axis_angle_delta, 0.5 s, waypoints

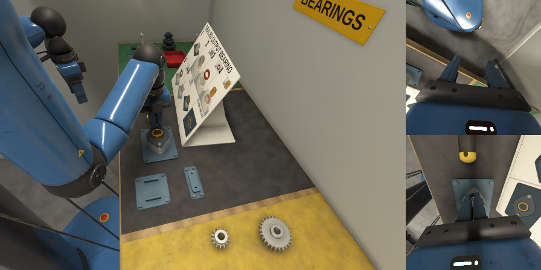R 360 -18 61, 0 0 -100, 97 -24 0, 9. L 205 216 99, 0 0 -100, 0 100 0, 60. Base. Camera 119 -483 537, 50 49 -71, 76 -64 9

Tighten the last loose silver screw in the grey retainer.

right rotation: 0.00 0.00 -1.00 27.4; gripper: 2.4
